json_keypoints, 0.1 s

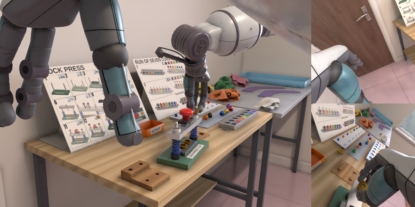R 715 -261 141, 2 0 -100, -5 -100 0, 19, tips 22 39 153, 34 77 154, 9 79 155. L 598 429 306, 0 0 -100, -100 0 0, 119, tips 22 14 152, 30 -130 154, 6 -130 154. Base. Camera 396 625 387, 45 -86 -24, -88 -47 2
{"right": {"points": [712.6, -260.6, 261.2, 715.7, -241.1, 141.2, 713.9, -280.0, 141.2], "thumb": [21.6, 38.7, 152.8], "index": [34.0, 77.4, 153.7], "middle": [8.8, 78.6, 154.6]}, "left": {"points": [598.4, 428.6, 426.2, 528.7, 428.6, 306.4, 667.7, 428.8, 306.1], "thumb": [21.5, 13.6, 151.9], "index": [29.9, -129.6, 153.6], "middle": [5.8, -130.2, 154.5]}, "base": [0.0, 0.0, 0.000]}

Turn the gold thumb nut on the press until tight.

{"right": {"points": [713.7, -258.0, 261.2, 720.0, -249.1, 141.1, 709.0, -270.6, 141.3], "thumb": [20.6, 46.7, 150.8], "index": [33.0, 73.4, 152.7], "middle": [8.8, 72.5, 152.6]}, "left": {"points": [598.3, 428.3, 426.3, 528.6, 428.2, 306.4, 667.6, 428.3, 306.2]}, "base": [-0.1, 0.1, 0.000]}
